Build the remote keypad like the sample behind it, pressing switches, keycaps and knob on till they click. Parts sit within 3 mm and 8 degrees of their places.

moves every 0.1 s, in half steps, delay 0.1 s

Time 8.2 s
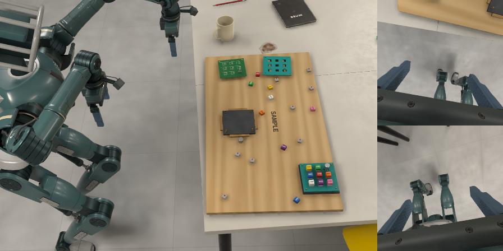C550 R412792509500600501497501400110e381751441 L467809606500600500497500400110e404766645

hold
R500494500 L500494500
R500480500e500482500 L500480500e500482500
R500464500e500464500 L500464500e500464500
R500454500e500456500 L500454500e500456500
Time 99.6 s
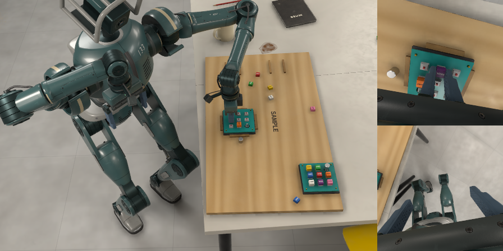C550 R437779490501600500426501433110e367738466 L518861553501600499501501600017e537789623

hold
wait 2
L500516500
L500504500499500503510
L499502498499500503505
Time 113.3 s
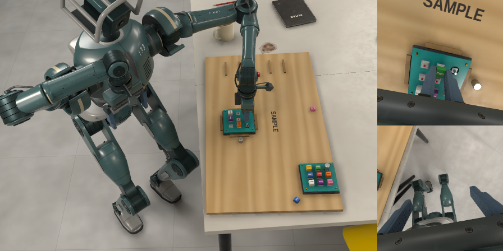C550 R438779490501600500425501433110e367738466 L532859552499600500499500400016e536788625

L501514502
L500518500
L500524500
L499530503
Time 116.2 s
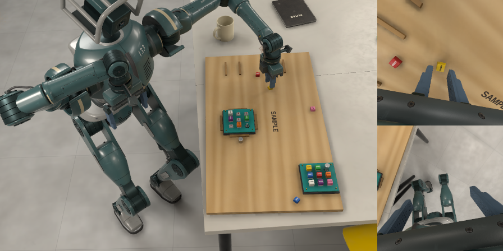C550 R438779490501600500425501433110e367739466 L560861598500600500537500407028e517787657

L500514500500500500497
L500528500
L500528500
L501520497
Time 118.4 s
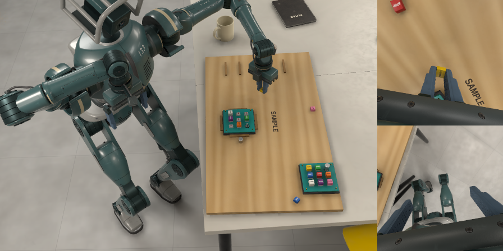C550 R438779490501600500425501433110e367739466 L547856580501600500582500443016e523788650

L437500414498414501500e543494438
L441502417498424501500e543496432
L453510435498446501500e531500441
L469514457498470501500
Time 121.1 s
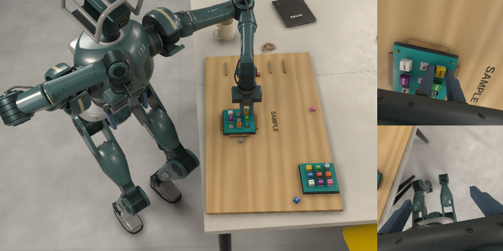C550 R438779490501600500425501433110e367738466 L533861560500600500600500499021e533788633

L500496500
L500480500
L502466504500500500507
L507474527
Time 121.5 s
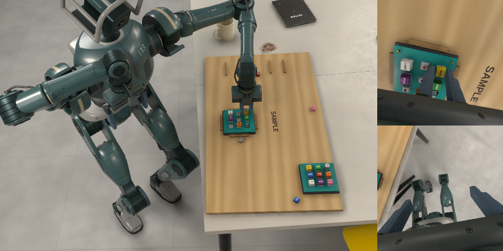C550 R438779490501600500425501433110e367738466 L533858560500600500600500499022e533787634

L515490555500504500500
L524498583500508500500
L531500604500510500500
L533500614500512500500
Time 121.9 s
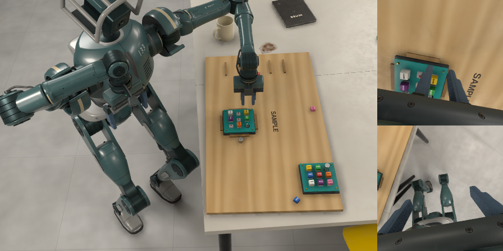C550 R438779490501600500425501433110e367738466 L537856574500600500600500495028e524787650

L533502619500512500500e422502583
L535502618502512499500e421508570
L534502616502512499500
L530506607500512500500
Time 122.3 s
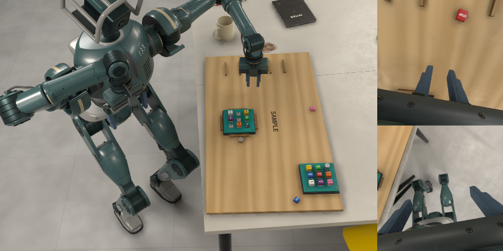C550 R438779490501600500425501433110e367739466 L544856600500600499599500486028e506788666

L527512593501510502500
L521520565
L511526537502502499500e487504505
L504518516
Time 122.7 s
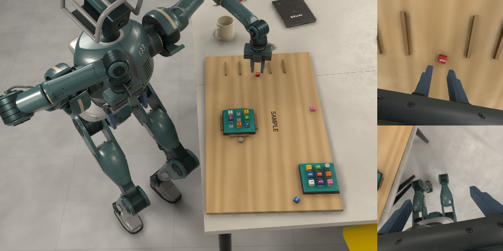C550 R438779490501600500425501433110e367738466 L549859617500600500598500481028e499788671

L502506504
hold
hold
hold
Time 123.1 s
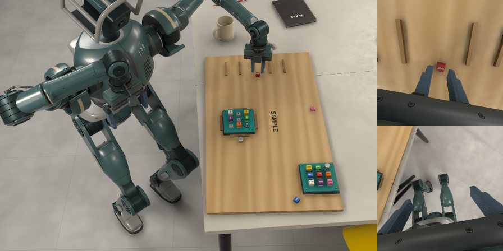C550 R438779490501600500425501433110e367738466 L549861618500600500598500480028e499788671

L502514499500502500497
L502528499
L500528500
L500520500
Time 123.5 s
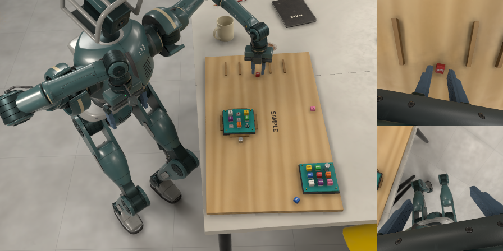C550 R438779490501600500425501433110e367738466 L549865618500600500598500479028e500787670

L500510500
hold
hold
L500500500500500500475
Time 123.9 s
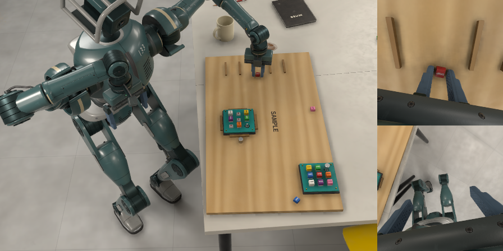C550 R438779490501600500425501433110e367738466 L549867618500600500598500480025e500787670

hold
hold
hold
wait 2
L500480500
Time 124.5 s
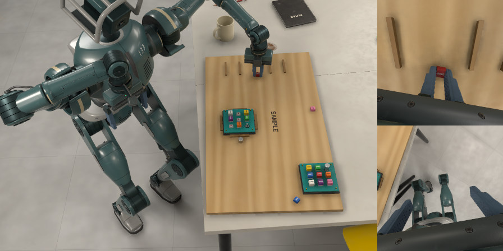C550 R438779490501600500425501433110e367738466 L549866618500600500598500480016e500787670

L498458496500498500500
L491454480498486501500
L485462459498470501500e508508494
L474476428500448500500e531510480
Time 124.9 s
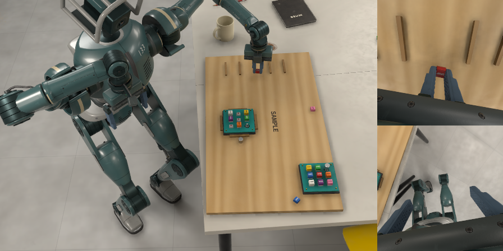C550 R438779490501600500425501433110e367738466 L548859615500600499599500487016e500788670

L465488406500428500500
L461496397501418502500
L461500397501412502500
L461500397498408501500
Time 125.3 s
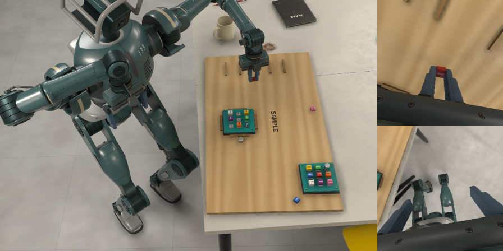C550 R438779490501600500425501433110e367738466 L541856595500600500592500539016e513787661

L461500399497406499500
L462500396497408499500
L462500396500410500500
L462500401500420500500
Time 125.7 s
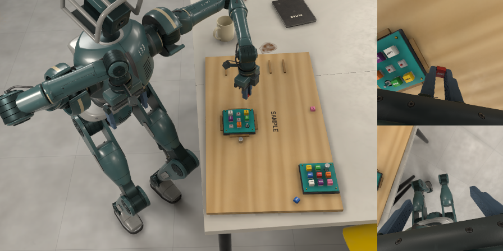C550 R438779490501600500425501433110e367738466 L533856572501600499547500589016e528787644

L465502406498432501500e549494405
L473508427498452501500e534494422
L484514452498472501500
L492512477500488500500
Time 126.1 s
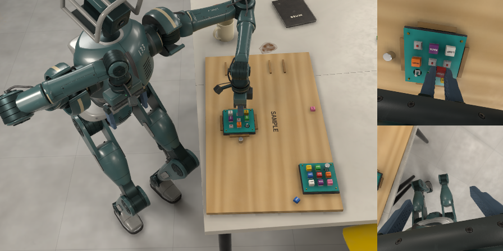C550 R438779490501600500425501433110e367739466 L526858554500600500505500600016e536787627

L497504493500496500500
hold
L500500500
hold
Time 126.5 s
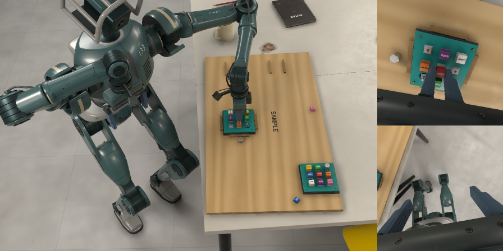C550 R438779490501600500425501433110e367739466 L525859552500600499501501600016e536787625

L500502500
L501506502
L501508502
L500510500
L500514500
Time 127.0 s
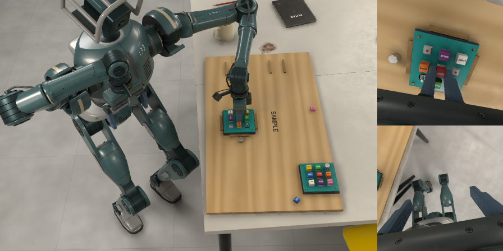C550 R438779490501600500425501433110e367739466 L525860552500600499501501600016e536787625

L500518500
L500520500
L500528500
L500530500
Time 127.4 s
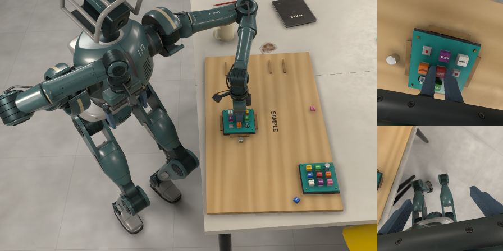C550 R437779490501600500426501433110e367738466 L525861552501600499501501600016e536788625

hold
hold
L500516500
L500504500499500503510
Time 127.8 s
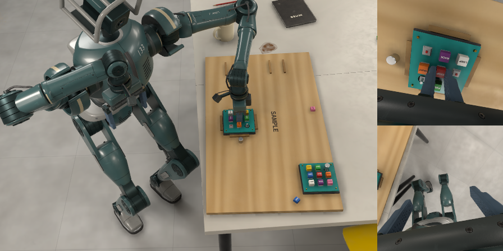C550 R437779490501600500425501433110e367739466 L525861552501600499501501600016e536788625

L500502500498500501505
L500496500
L499480498
L504466500500500500507
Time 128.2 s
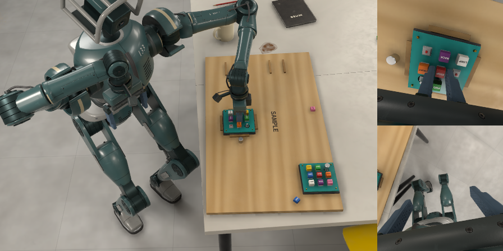C550 R438779490501600500425501433110e367739466 L525860552500600499501501600021e536788626

L528474505
L557490511
L586498513
L607500517
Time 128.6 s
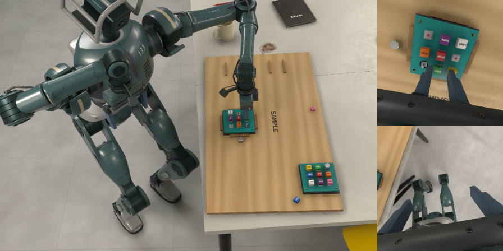C550 R438779490501600500425501433110e367739466 L540856555500600499501501600028e535787629

L617500520e501494502
L623500519500502500500e504494494
L623500519e507498482
L621500518e510500472
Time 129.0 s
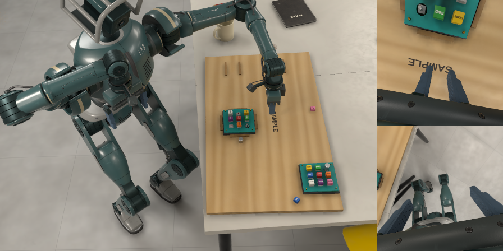C550 R438779490501600500425501433110e367738466 L563856559500600499502501600028e535786628

L623498519
L621500518
L611506516502502499500
L597512513
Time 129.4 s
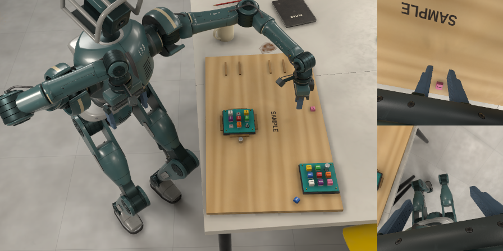C550 R438779490501600500425501433110e367738466 L590857564500600499502501600028e538787617

L567520509
L536526504
L516520502
hold
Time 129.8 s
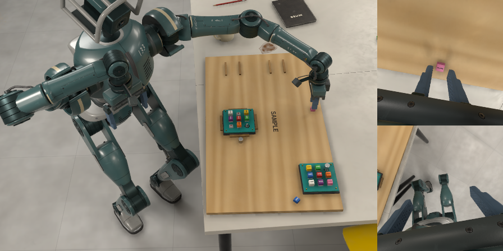C550 R438779490501600500425501433110e367738466 L599861566500600500503500600028e539790608

hold
L499500498
L499502498500500500496
L499514498
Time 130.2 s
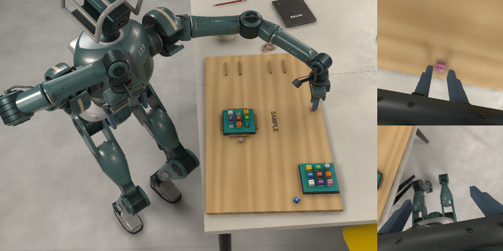C550 R438779490501600500425501433110e367738466 L599861565500600500503500600025e539790608

L500528500
L500530500500502500500
L500520500
L500510500
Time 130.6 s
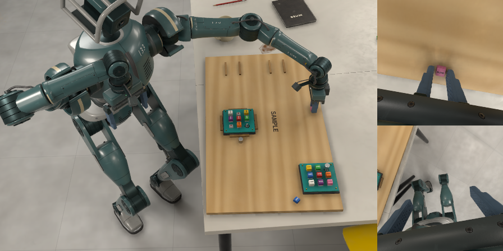C550 R438779490501600500425501433110e367738466 L599867565500600500504500600024e539793607

hold
hold
L500500500500500500475
hold
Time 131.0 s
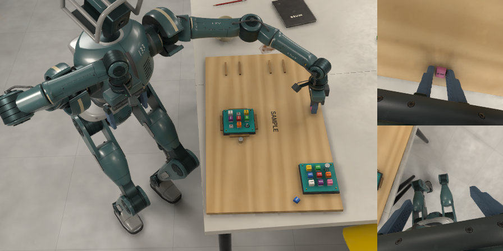C550 R438779490501600500425501433110e367738466 L599867565500600500504500600023e539793607

hold
hold
hold
hold
L500478500
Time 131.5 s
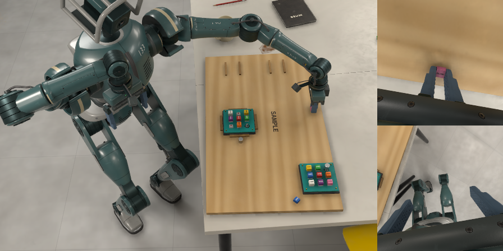C550 R438779490501600500425501433110e367738466 L599867565500600500504500600016e539793607

L497458499500502500500
L479452496500522500500
L457460490500544500500
L432474483500568500500
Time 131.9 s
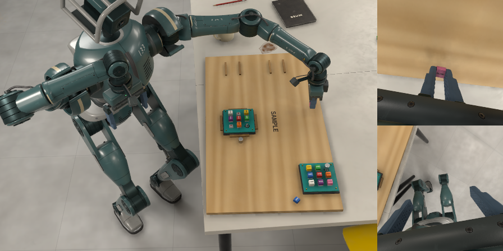C550 R438779490501600500425501433110e367738466 L595858564501600500520500598016e539789613

L415488480500586500500
L411496479500594500500e493490544
L411500479498596501500e493490535
L415500480499596503500
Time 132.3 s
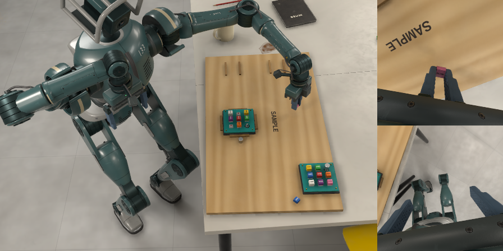C550 R438779490501600500425501433110e367739466 L576856559501600499578500563016e537786623

L420500482501596502500
L422502481500598500500
L425502482500596500500
L423500483501596502500
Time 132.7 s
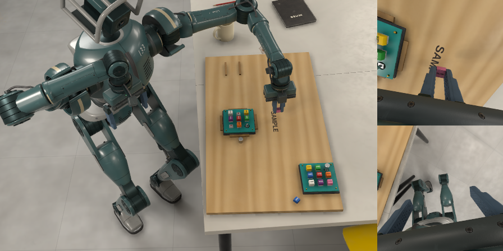C550 R438779490501600500425501433110e367738466 L559856555500600499600500495016e536787626

L423500483501596502500
L420502482501596502500e504496494
L420502482500594500500e505494487
L417500479500594500500e506496482
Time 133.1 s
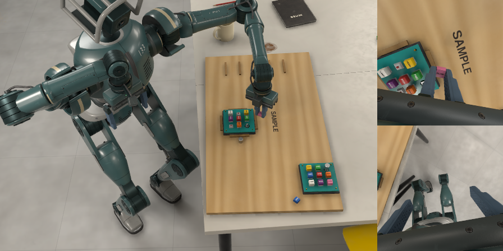C550 R438779490501600500425501433110e367738466 L542856551500600500571500430016e536786625

L413500478501594502500e507500475
L411502479501590502500e508500468
L416504481500578500500e508500462
L433508485500554500500
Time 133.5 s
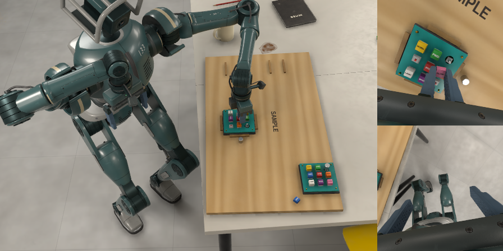C550 R438779490501600500425501433110e367738466 L523857546500600500512500401016e538786618

L457514490501528502500
L481512495501512502500
hold
hold
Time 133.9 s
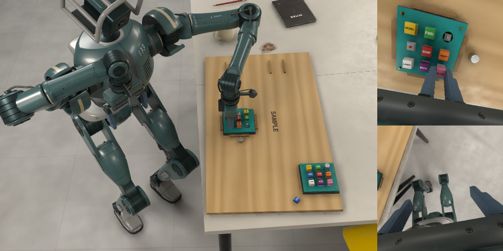C550 R438779490501600500425501433110e367738466 L517859545499600501498501400016e539787614

L500500500
hold
L500502500499498498500
L498506501
L498510501
L500512500
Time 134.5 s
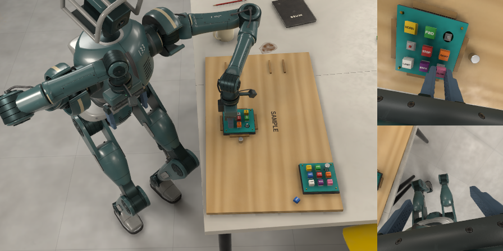C550 R438779490501600500425501433110e367738466 L516859545500600500499500400016e539787614

L502514499
L500518500
L500524500
L500530500
